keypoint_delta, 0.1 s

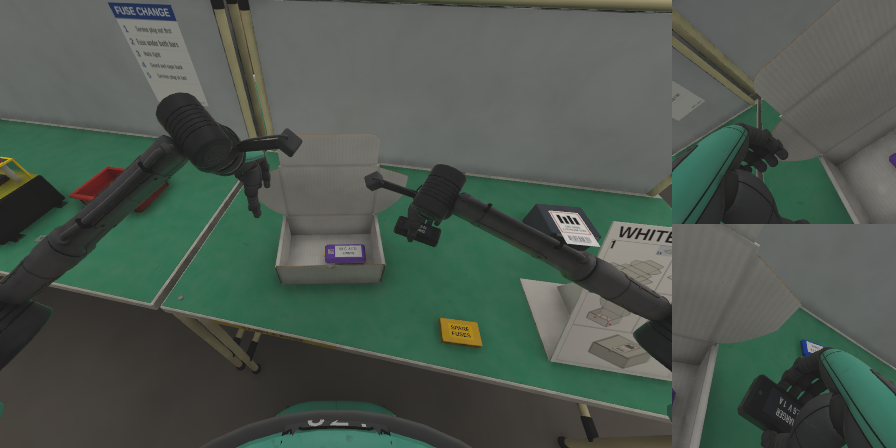R 178 439 375, 1 100 0, 42 0 91, 41, tips 16 18 124, 21 74 125, 4 74 125, -13 74 122, -28 71 109. L -150 342 374, -2 100 0, 3 0 -100, 68, tips 15 -6 124, 21 -88 125, 4 -88 125, -12 -88 122, -28 -89 109. Base. Head 0 46. Camera 578, 0 75 66, 100 0 0

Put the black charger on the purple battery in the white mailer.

R445505505513501511487501489t500517497i500491499m500494499r500496499l500500500 L500500500500500504500500495t500500500i500500500m500500500r500500500l500499500 B500500500 E500500
